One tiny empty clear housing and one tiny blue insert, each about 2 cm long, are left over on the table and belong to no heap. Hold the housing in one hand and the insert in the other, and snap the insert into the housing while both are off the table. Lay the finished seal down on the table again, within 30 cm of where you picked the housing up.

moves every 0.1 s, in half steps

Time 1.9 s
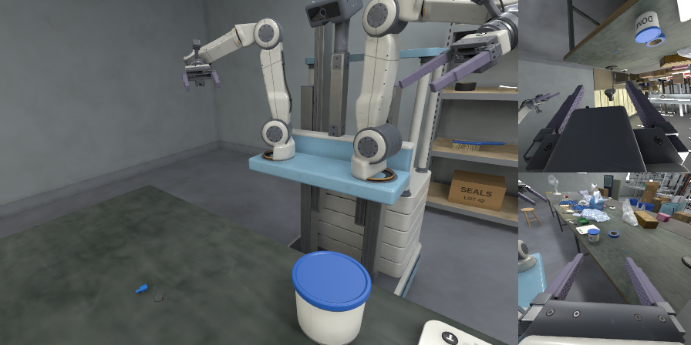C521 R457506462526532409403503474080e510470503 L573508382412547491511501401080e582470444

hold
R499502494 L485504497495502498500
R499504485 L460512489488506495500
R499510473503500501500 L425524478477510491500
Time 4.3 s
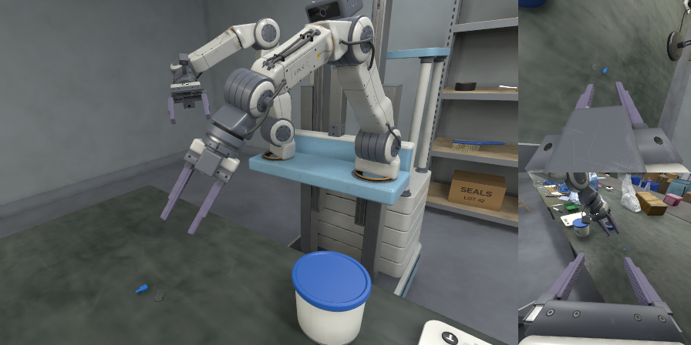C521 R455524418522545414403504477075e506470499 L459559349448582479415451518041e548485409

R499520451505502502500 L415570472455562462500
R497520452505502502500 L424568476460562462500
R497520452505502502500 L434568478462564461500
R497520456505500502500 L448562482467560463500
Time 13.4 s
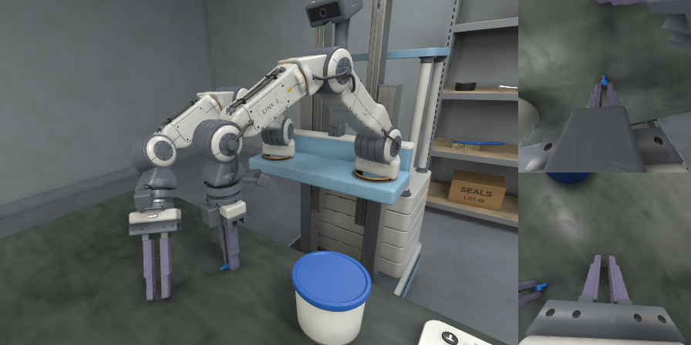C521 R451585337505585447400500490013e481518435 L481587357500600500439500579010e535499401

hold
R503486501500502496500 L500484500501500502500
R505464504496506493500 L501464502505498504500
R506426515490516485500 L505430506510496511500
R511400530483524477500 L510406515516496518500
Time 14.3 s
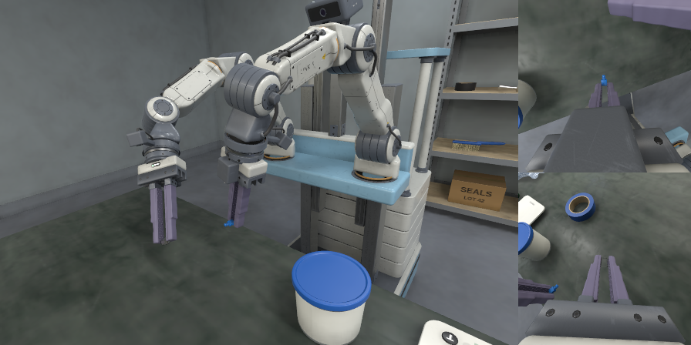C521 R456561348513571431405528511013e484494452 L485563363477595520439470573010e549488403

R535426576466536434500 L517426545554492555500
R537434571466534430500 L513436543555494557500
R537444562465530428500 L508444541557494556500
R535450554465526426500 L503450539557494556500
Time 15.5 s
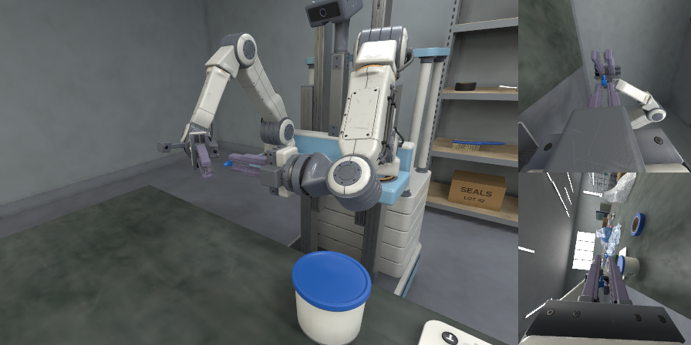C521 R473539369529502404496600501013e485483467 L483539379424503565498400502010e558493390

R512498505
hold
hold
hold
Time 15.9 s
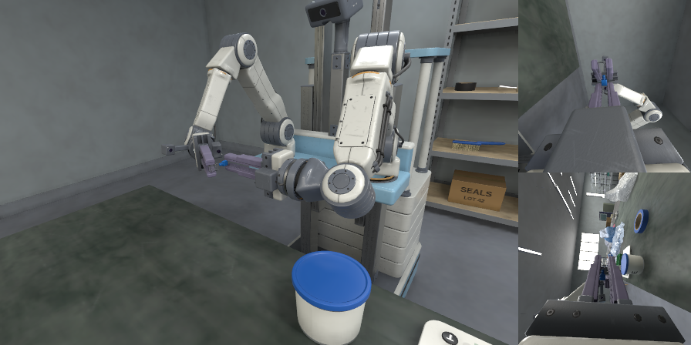C521 R474539370529500404500600500013e485483467 L481539379424500565500400500010e557495389

hold
L496500497498506501500
L495502494495510503500
L494504492492512506500
L494504492490510507500
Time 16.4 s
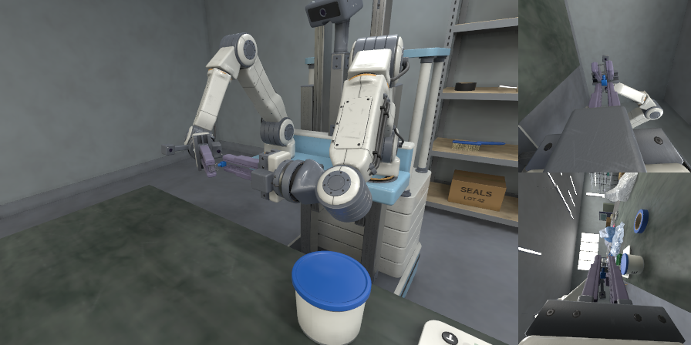C521 R474539370529500404500600500013e485483467 L481539378427501569502400503010e555497387

L491500491491506509500
L491500491494502505500
L492498493
R500500500 L495500494498500501500
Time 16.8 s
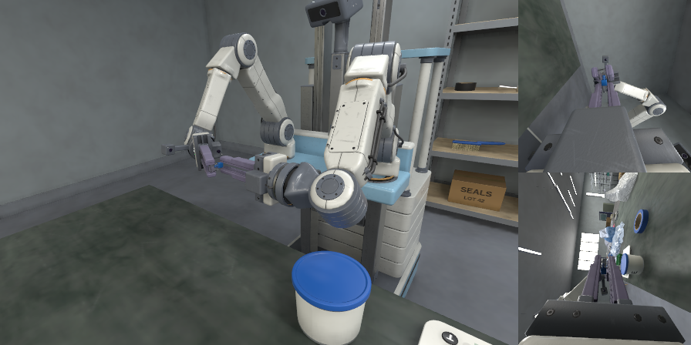C521 R474539370529500404500600500013e485483467 L479540377429501571506400507010e554499386

L495502496
hold
L499504498502498499500
L499504498504498498500
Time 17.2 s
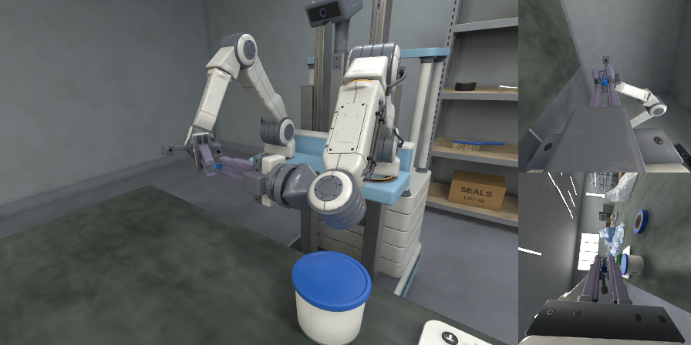C521 R474539370529500404500600500013e485483467 L479540376429501571506400507010e554500385

L498500496508496494500
L495498496511494490500
L495498496509494491500
hold
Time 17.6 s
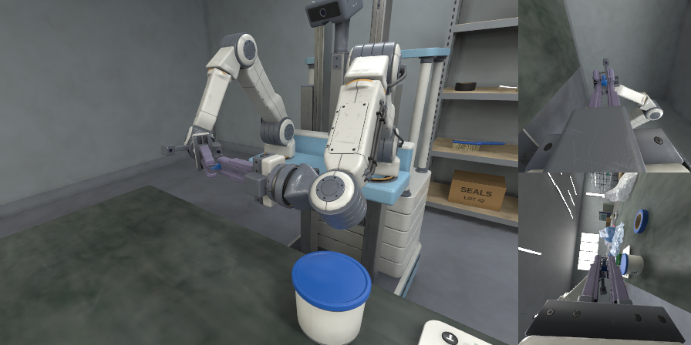C521 R474539370529500404500600500013e485483467 L478540376427500569501400502010e554499386

hold
hold
L498498496503498496500
L495496494506496495500
L493496490506496495500
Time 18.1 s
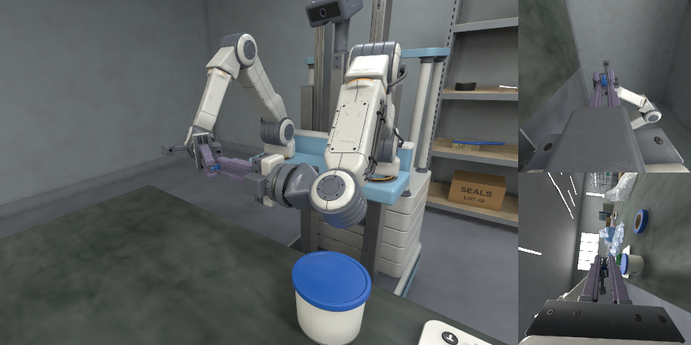C521 R474539370529500404500600500013e485483467 L478540375426500568499400500010e554499386

L489498488
L487500484
L486500482
L487500484
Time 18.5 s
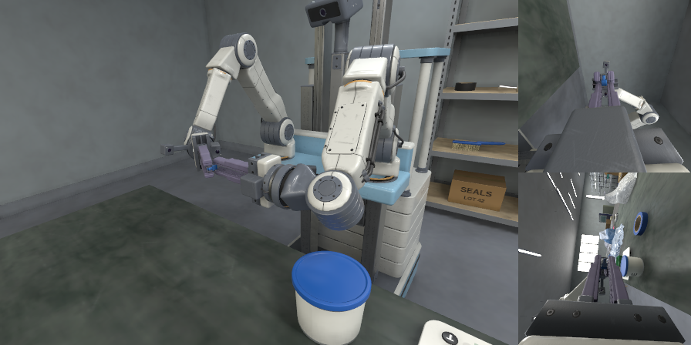C521 R473539369527500404500600500013e485483467 L477539374427500568498400498010e553501385

hold
R511500508500494500500
hold
hold
L499500494
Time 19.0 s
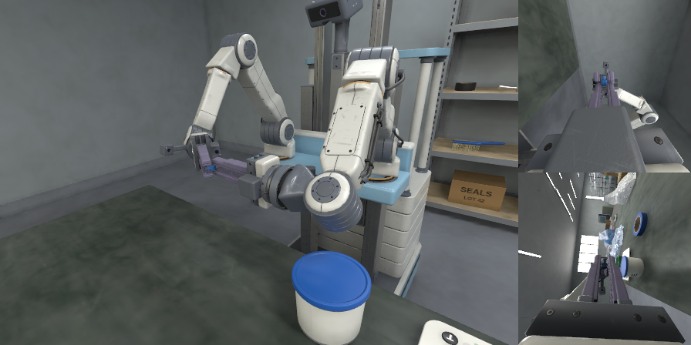C521 R473539369527500404500600500013e486483467 L476539374427500569498400498010e553501385

L504500500
L508500507
L509500509
L507500510
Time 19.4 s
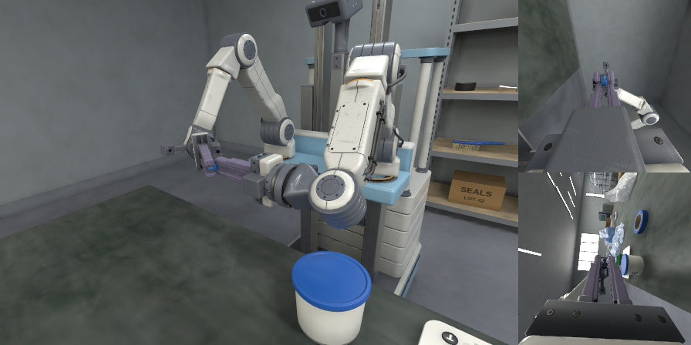C521 R474539370529500404500600500013e485483467 L477539375426500567498400498010e554499386

L506500508
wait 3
L500500500500500500500
hold
hold
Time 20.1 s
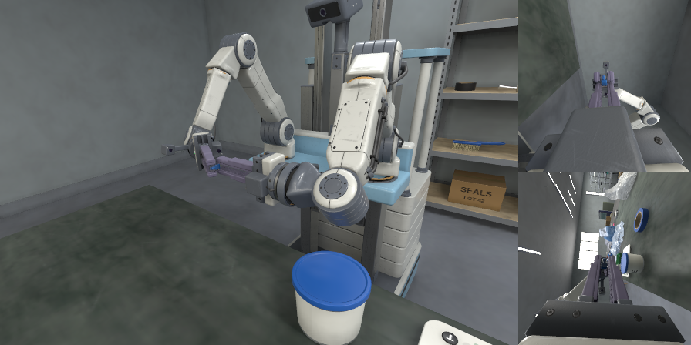C521 R474539370530500405500600500013e485483467 L478539375425500566498400498010e555498386

R497500499
L500500500
hold
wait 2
L500500500500500500520
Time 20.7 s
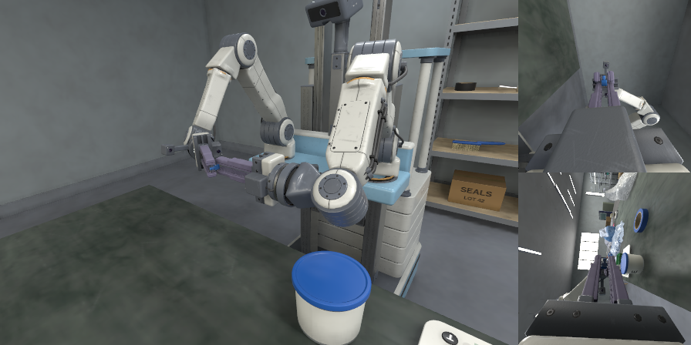C521 R474539370530500405500600500013e485483467 L478539375425500566498400498010e555498386

hold
hold
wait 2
R501502502501500506500 L508500498497500495500
R500504504504502516500 L519502492493496490500
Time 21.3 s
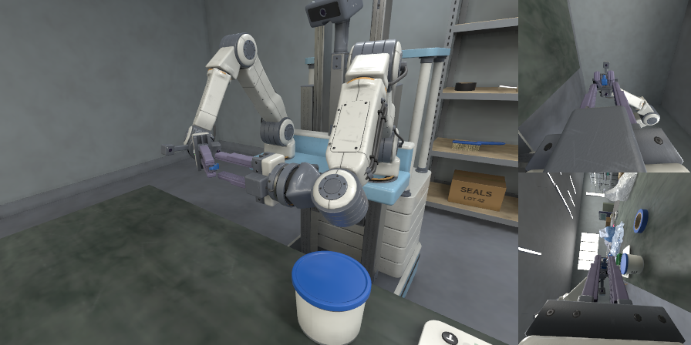C521 R474539370530500404499600500013e485483467 L478540375425501566498400498030e555498386

R499512507511504530500 L531504482484492483500
R497522508517504545500 L541508474478486475500
R499536507524504559500 L544508468474482471500
R500546504529502568500 L548510466473482469500
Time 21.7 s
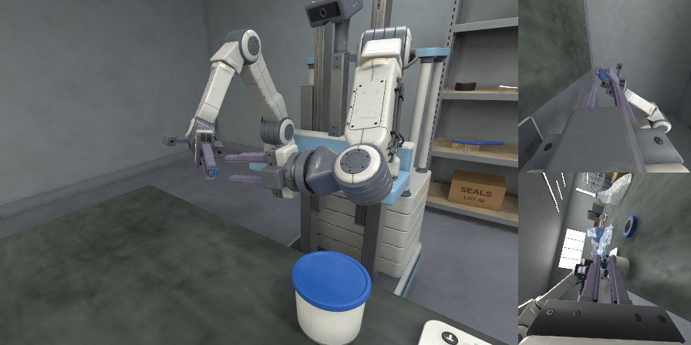C521 R474543371526515404476597509013e489480471 L484541371422517560485402509030e561492390

R502554504535500572500 L548510466472482467500
R502558504538496573500 L546510467472482467500
R502560504542490571500 L546508467470480468500
R502564504542486568500 L547510469470480468500
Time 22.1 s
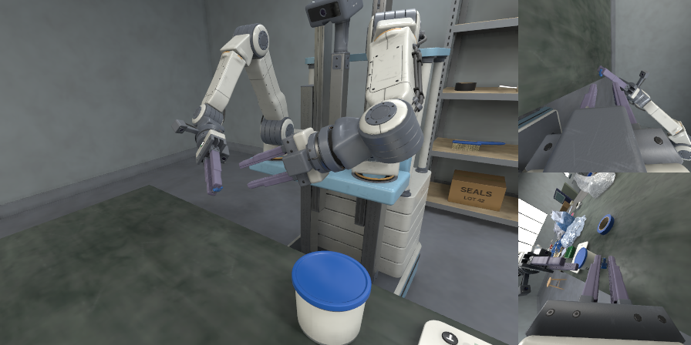C521 R474553372515544411438574526013e496477474 L492542365421542546465409522030e567484398

R502566504545484564500 L549508468471480470500
R502566504543480561500 L550508470474482471500
R500564504542480555500 L546506471476484472500
R499562503537478549500 L541506474477486474500
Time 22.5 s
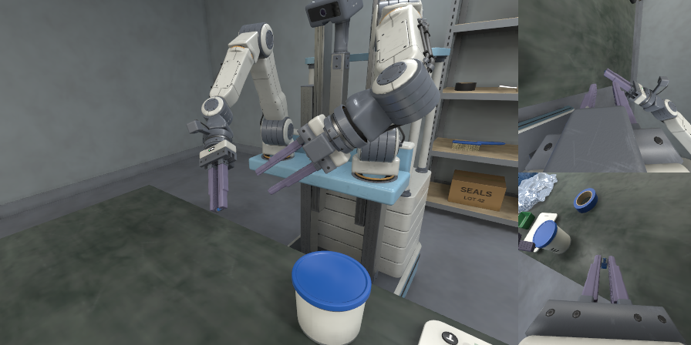C521 R475564372503569427413538533013e499477471 L501544360426561529447421531030e571479406

R501560502534478543500 L537504476479486477500
R501564502531476538500 L542504476479486477500
R501572502532476535500 L549506472478484475500
R500576504529478530500 L560506468474482471500
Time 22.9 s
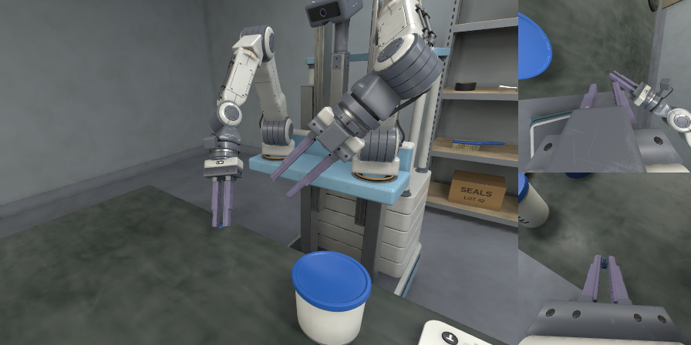C521 R475575372494581442404510525013e500480464 L508545356434574514434434535030e574476412

R501564502 L569506464473482469500
R499548503 L574504464473482469500
R500530500502498504500 L570502466476484472500
R498518501 L561502470479486477500
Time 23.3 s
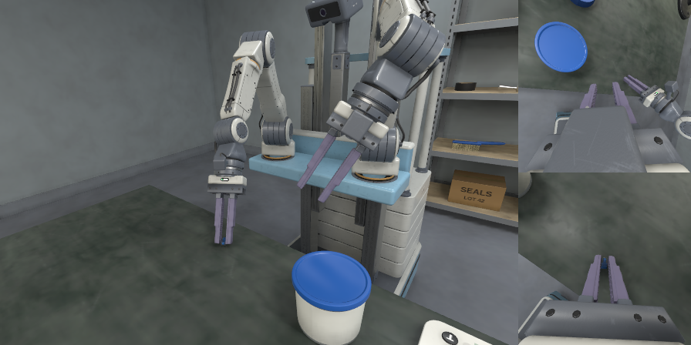C521 R475585372490585448402500519013e500483458 L520546350448585495420453536030e577473420

R501510502 L547500478484490483500
L531502486490494489500
L516500492
hold
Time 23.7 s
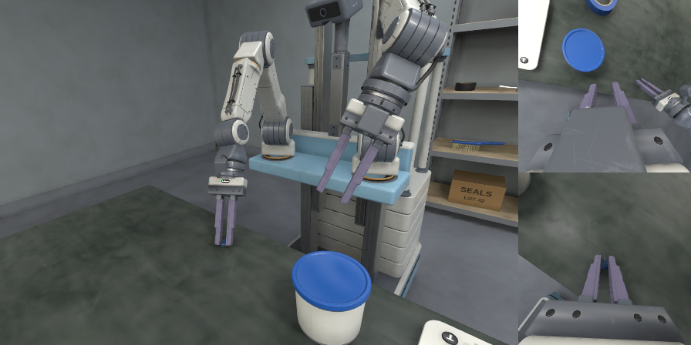C521 R475585372490584448402500519013e500484458 L526546346455588486415462536030e578472423

hold
hold
R500500500500500500500
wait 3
R500500500500500500517
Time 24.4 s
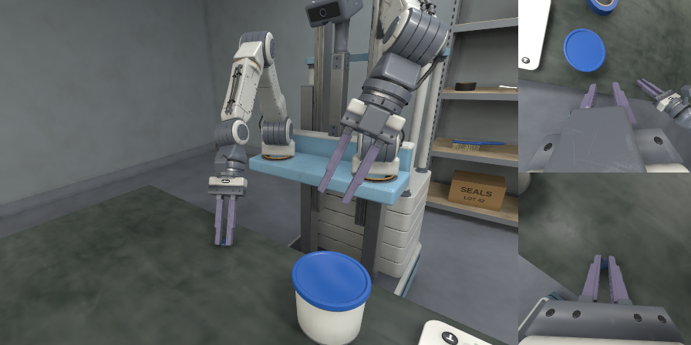C521 R475585372490584448402500519019e500484458 L527546346455588486415462536030e578472423

hold
hold
R500490504502500499500
R501472511504500500500
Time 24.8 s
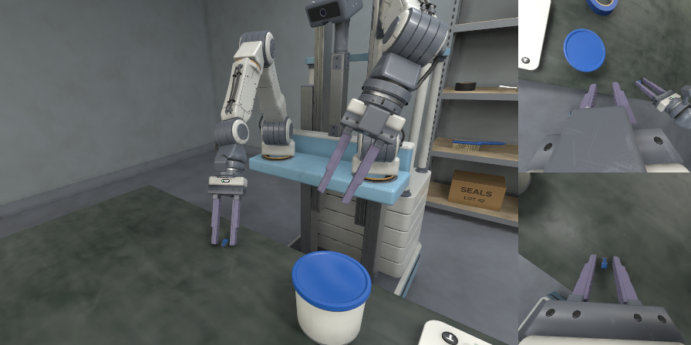C521 R475584373490585448402500519030e500483458 L527546346455588486415462536030e578472423

R499444523507502501500
R498420535508502503500
R496406549508502503500
R495402559508502503500
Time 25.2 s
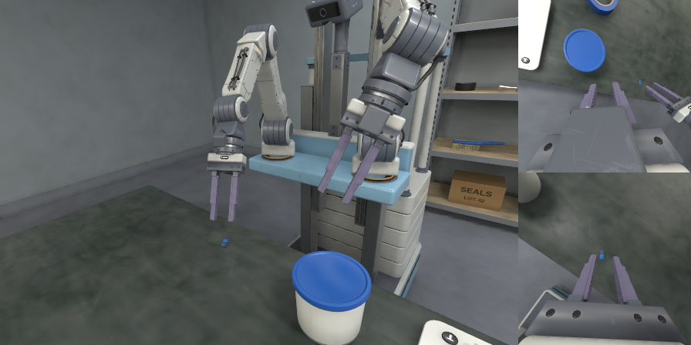C521 R475571379488587452402498520030e502478467 L527546346455588486415462536030e578472423

R492410563507502501500
R493424560507502501500
R494442548
R496460536504502500500
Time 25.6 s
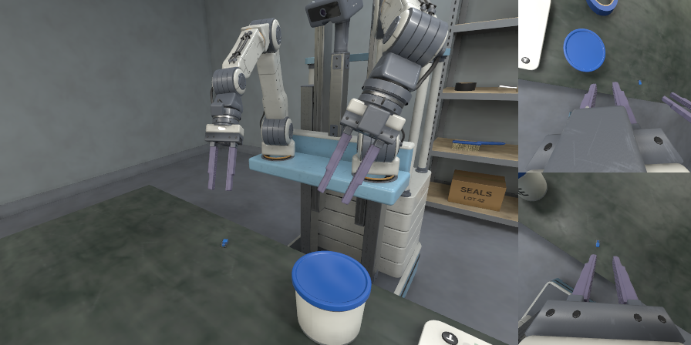C521 R474558389487588455402497521030e506473479 L527546346455588486415462536030e578472423

R498478522
hold
hold
hold
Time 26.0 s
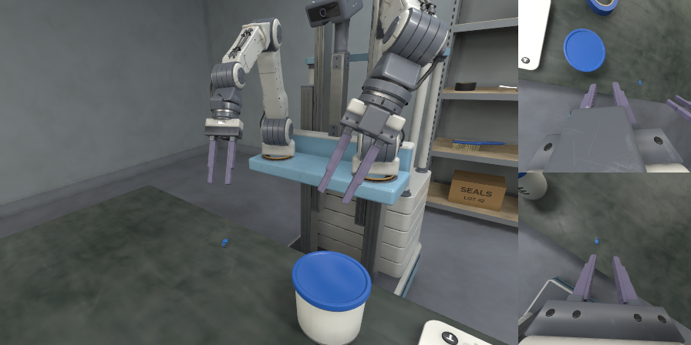C521 R473556391487589456402497521030e507472482 L527546346455588486415462536030e578472423

hold
hold
hold
hold
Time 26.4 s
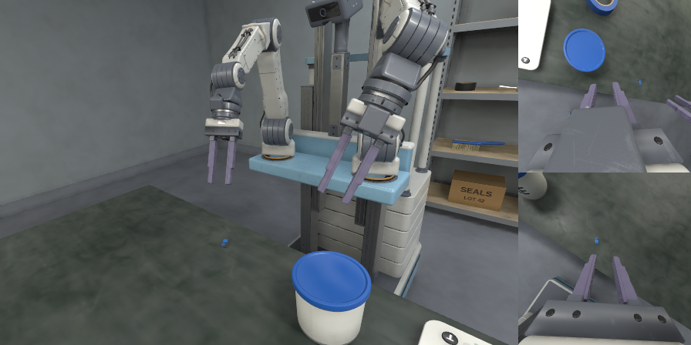C521 R474556391487589456402496521030e507472482 L527546346455588486415462536030e578472423

hold
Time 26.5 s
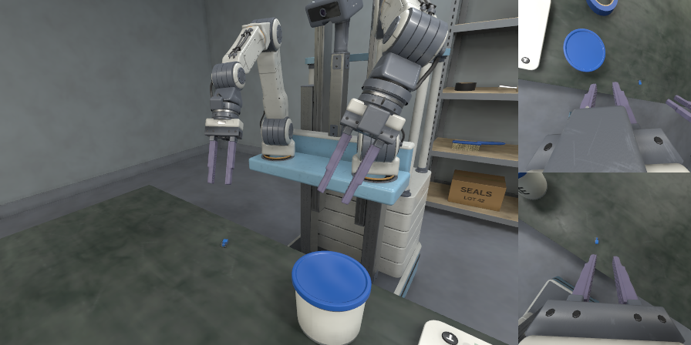C521 R474556391487589456402496521030e507472482 L527546346455588486415462536030e578472423

hold
hold
hold
hold
hold
R500498500
done
